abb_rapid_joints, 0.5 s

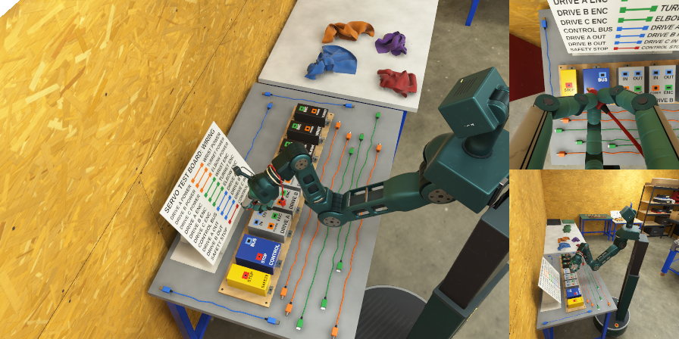R joints -37 45 116 30 -108 147, 461 351 343, 31 21 -93, -2 -97 -23, 4, tips 0 -4 147, 11 7 150, -12 7 150. Torso joints 706. Base. Camera -207 841 1556, 49 -38 -78, -66 -75 -5
MoveAbsJ [-37.0,45.2,115.5,30.4,-108.0,147.3], vmax, fine, tool0;
g_MoveTo 4.0;
Set_thumb [0.0,-4.0,146.6];
Set_index [11.5,6.6,150.3];
Set_middle [-11.8,6.8,150.3];
Set_torso [706.0];
Set_base [0.0,0.0,0.0];

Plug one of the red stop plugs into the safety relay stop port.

MoveAbsJ [-50.0,42.5,100.9,13.5,-112.7,127.8], vmax, fine, tool0;
g_MoveTo 0.7;
Set_thumb [0.0,-4.6,147.2];
Set_index [-13.5,1.6,135.4];
Set_middle [13.2,1.8,135.3];
Set_base [-0.1,0.0,0.0];
